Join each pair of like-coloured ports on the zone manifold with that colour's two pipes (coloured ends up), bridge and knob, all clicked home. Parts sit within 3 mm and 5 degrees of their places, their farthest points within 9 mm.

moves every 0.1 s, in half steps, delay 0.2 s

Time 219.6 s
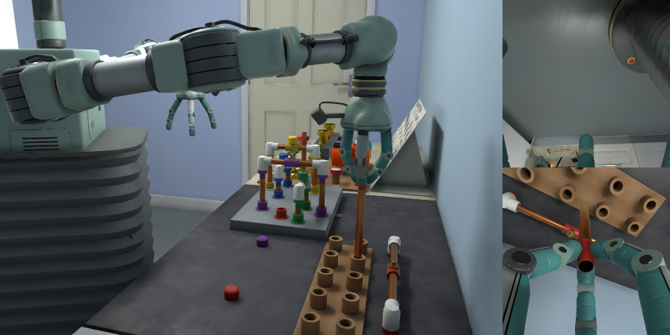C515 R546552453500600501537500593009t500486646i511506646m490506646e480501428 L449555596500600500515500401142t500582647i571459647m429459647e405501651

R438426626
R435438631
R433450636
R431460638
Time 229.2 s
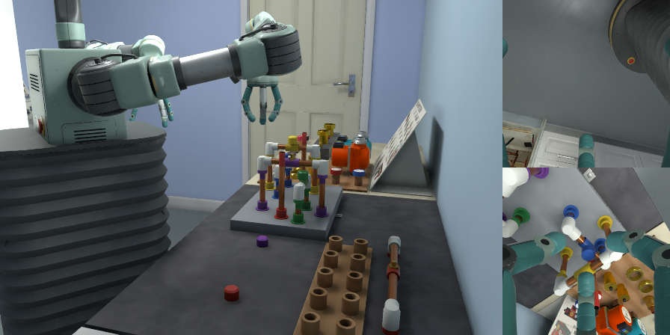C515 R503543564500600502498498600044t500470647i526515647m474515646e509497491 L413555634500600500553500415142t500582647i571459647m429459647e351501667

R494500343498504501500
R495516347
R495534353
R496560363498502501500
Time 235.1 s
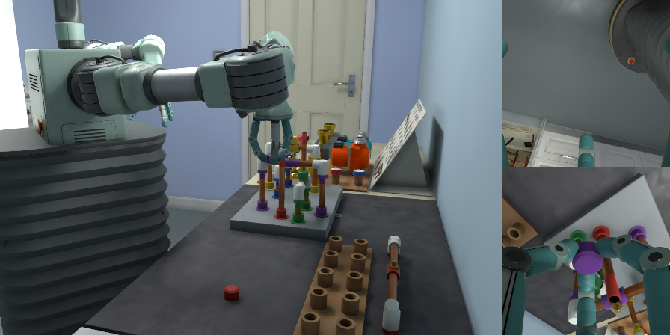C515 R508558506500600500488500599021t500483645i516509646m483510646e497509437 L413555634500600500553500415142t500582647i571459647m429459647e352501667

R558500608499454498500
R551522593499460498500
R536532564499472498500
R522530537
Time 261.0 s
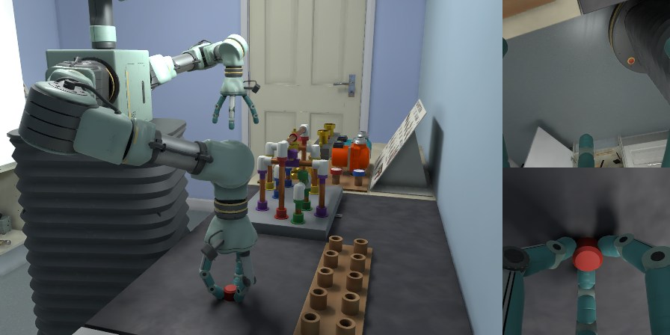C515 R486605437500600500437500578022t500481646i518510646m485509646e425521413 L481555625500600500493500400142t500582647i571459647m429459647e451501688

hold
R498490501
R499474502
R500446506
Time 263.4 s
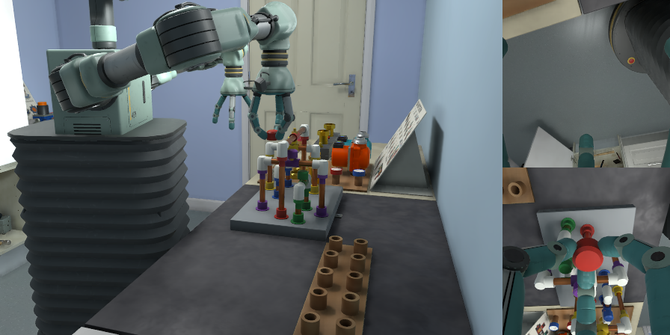C515 R509542506500600499437500578021t500482646i518510646m485508645e469492446 L481555625500600500493500400142t500582647i571459647m429459647e451501688

R544486645
R544492645
R546498643
R543502633
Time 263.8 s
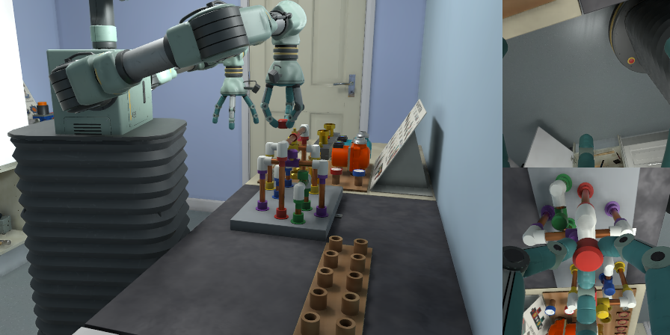C515 R517540528499600499437500578021t500482646i518510646m485509646e480489466 L481555625500600500493500400142t500582647i571459647m429459647e451501688

R538506618
R529508596i478486486
R520510567
R510510539
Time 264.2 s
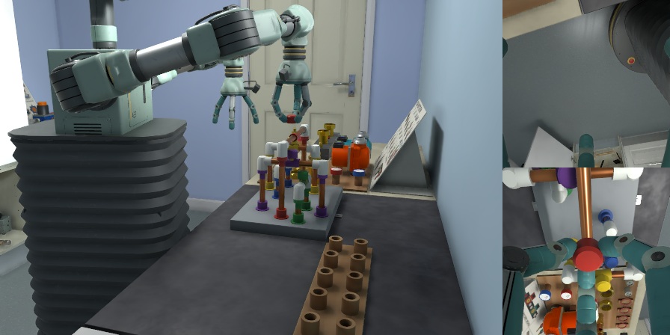C515 R524540549499600499437500578021t500482646i518510646m485509646e486489488 L481555625500600500493500400142t500582647i571459647m429459647e451501688

R503506518
R499502504
hold
hold
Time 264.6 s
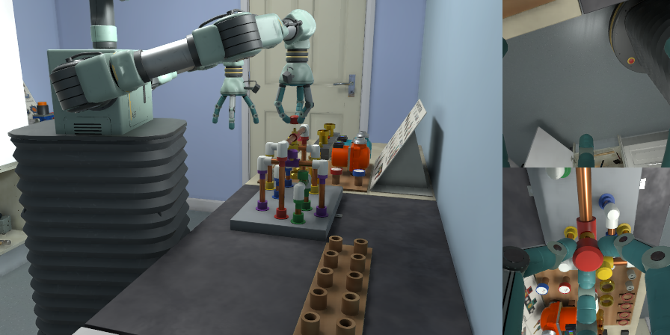C515 R526542556499600499437500578021t500482646i518510646m485509646e487490498 L481555625500600500493500400142t500582647i571459647m429459647e451501688

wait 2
R497498497
R496498495
hold
R496498495500502500500
hold
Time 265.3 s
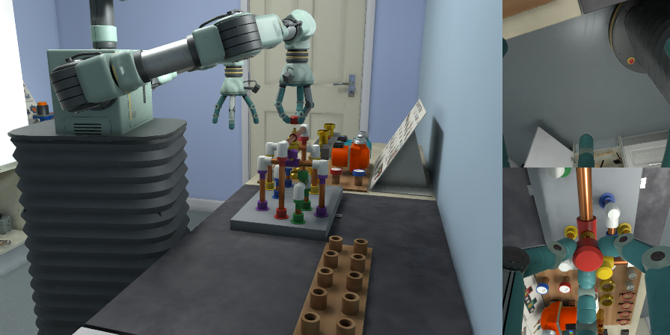C515 R526542557500600499437500578021t500482646i518510646m485509646e487490498 L481555625500600500493500400142t500582647i571459647m429459647e451501688

hold
hold
R498504499
R498512499
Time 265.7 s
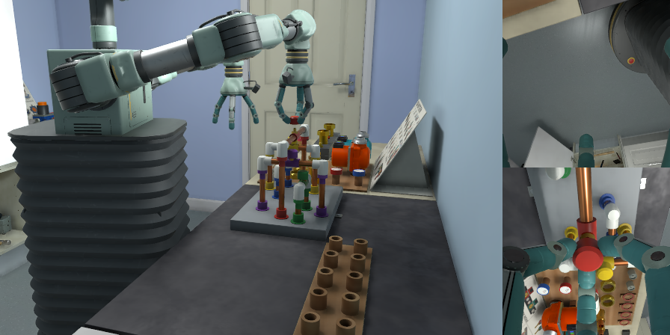C515 R526542556500600499438500578021t500482646i518510646m485509646e487490498 L481555625500600500493500400142t500582647i571459647m429459647e451501688

R498516499
R498518499
R498514499
R498512499t501516492i477487486m519489490
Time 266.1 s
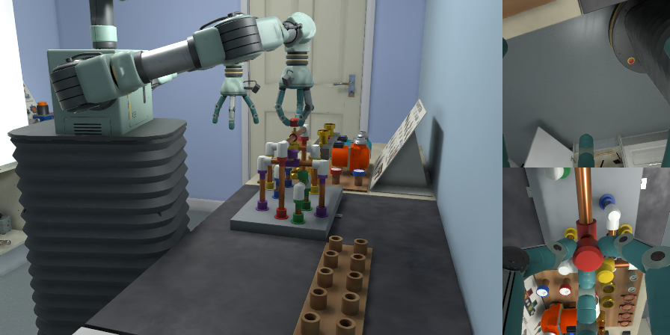C515 R526544556499600499438500578021t500482646i518510646m485509646e487491498 L481555625500600500493500400142t500582647i571459647m429459647e451501688

hold
R497504497
hold
hold
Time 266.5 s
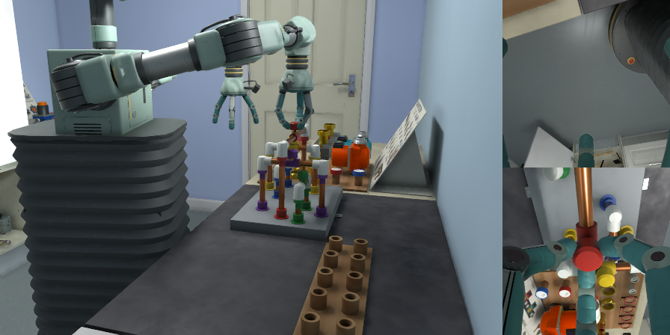C515 R526546556500600499438500578021t500482646i518510646m485509646e488493498 L481555625500600500493500400142t500582647i571459647m429459647e451501688

hold
R498506499t501520489i474484481m524487484
R496516499t501530481i463478468m535480471
R496524499t501532479i461477465m537479467
R497526497t501532478i462476465m537480467
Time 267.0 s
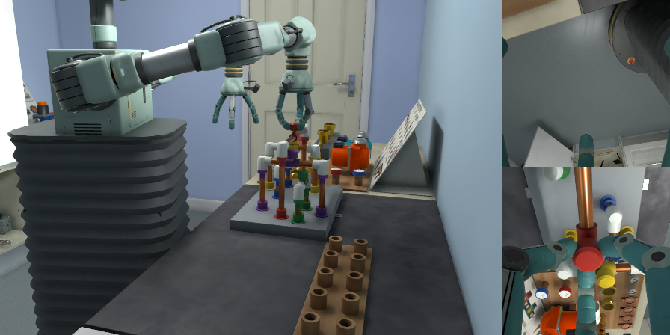C515 R526547556500600499438500578021t500482646i518510646m485509646e488493497 L481555625500600500493500400142t500582647i571459647m429459647e451501688

R497530497t501531478m537481468
R497534497t501531479m537482469
R497536497i463477468m538480466
R497534497
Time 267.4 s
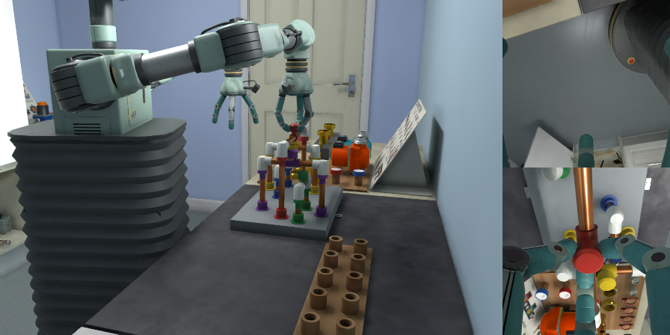C515 R526548556500600500438501578020t500483645i517511644m485507645e488494497 L481555625500600500493500400142t500582647i571459647m429459647e451501688

R497524497
R497510497
R497498497
R495490497
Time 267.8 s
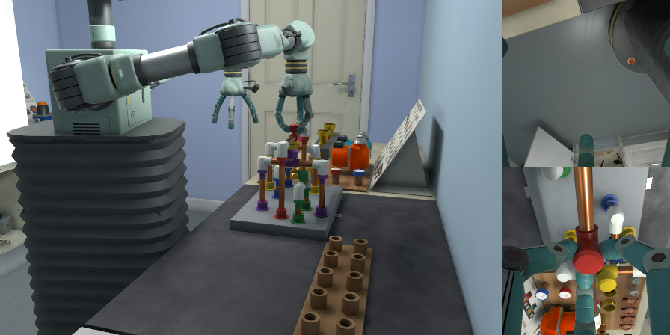C515 R526549556501600500438501578019t500483644i516512644m485506644e488495497 L481555625500600500493500400142t500582647i571459647m429459647e451501688

R495488497
hold
Rt500529482i465477471m536482469
Ri464477470m537481468
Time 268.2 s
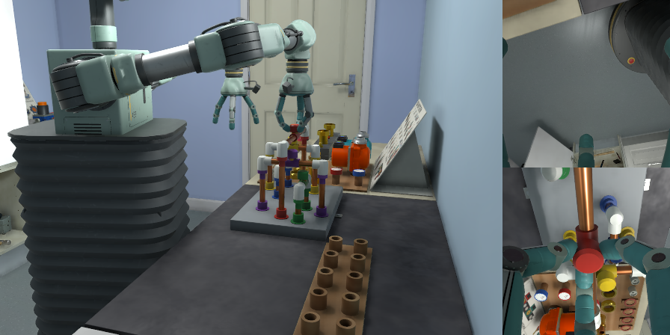C515 R526548556499600499438500578019t500483644i516512645m485506645e488494497 L482555625500600500493500400142t500582647i571459647m429459647e451501688

Rt500531480i463476467m538480465
hold
Rt500517491i478486487m522489486
R497492497t500500499i499500500m501500500
R497494497t500499500i501501500m499501500
Rt500498500i502501500m499501500
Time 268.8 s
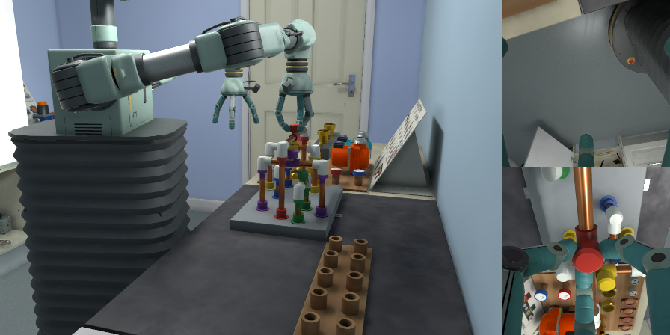C515 R526548556500600499438500578021t500482645i516512645m484506646e488494497 L481555625500600500493500400142t500582647i571459647m429459647e451501688

R498492499t500497500i503501500m498501499
R498482499t500493500i506502500m494504499
R498462499t500493501i506502501m492506500
R497440497i504501500m494505500
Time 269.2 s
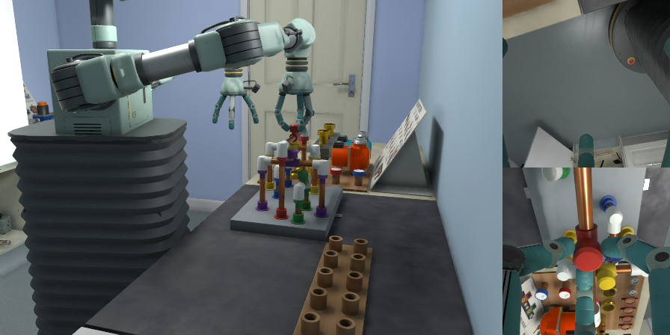C515 R526547556500600499438500578028t500478645i519513646m481509646e488494497 L481555625500600500493500400142t500582647i571459647m429459647e451501688

R495424497i502500501m497503501
R497418497t500499501
R496428499
R498444499t500499500
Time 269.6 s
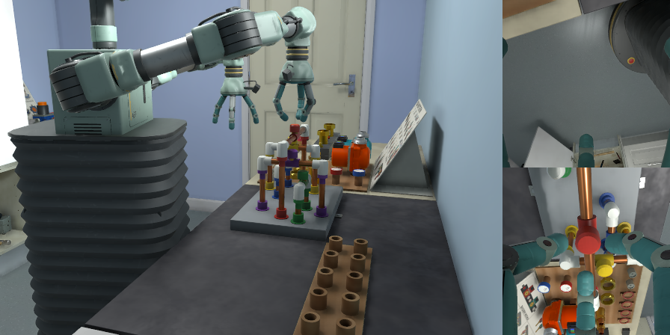C515 R526539556500600499438500578040t500472646i524515646m475514646e487489498 L481555625500600500493500400142t500582647i571459647m429459647e451501688

R496464499
R498480499
R497490497
hold
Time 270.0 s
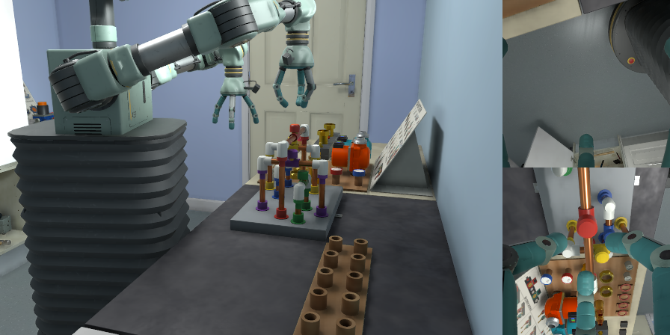C515 R526530556500600499438500578041t500471646i525515647m475514647e484482501 L481555625500600500493500400142t500582647i571459647m429459647e451501688

hold
hold
hold
hold
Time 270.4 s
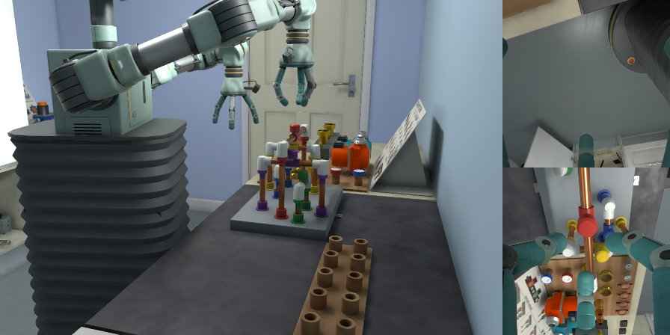C515 R526530556500600499438500578042t500471646i525515647m475514647e484482501 L481555625500600500493500400142t500582647i571459647m429459647e451501688

hold
hold
hold
hold
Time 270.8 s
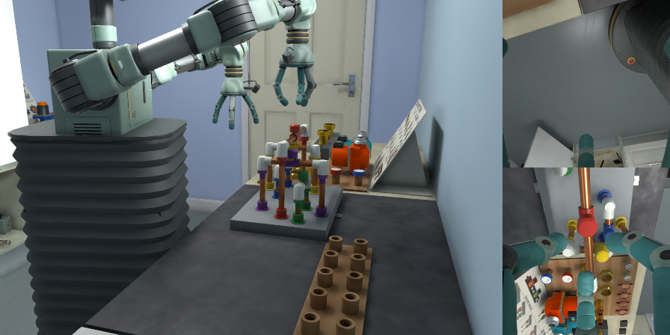C515 R526530556500600499438500578042t500471646i525515647m475514647e484482501 L481555625500600500493500400142t500582647i571459647m429459647e451501688

done
